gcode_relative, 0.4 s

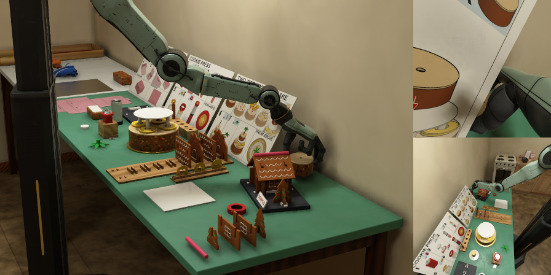R 786 -104 60, 0 0 -100, 99 -15 0, 82, tips 20 5 149, 30 106 150, 8 106 150, -14 51 68. Base. Camera 175 -2182 855, 12 94 -32, 99 -13 0

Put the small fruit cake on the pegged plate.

G91 G1 X-11.1 Y-7.6 Z70.6 A-0.1 B-0.2 C1.8 S67.0
M100 (thumb) -1.0 -1.3 -0.3
M100 (index) 1.0 1.7 0.1
M100 (middle) 0.4 1.1 0.4
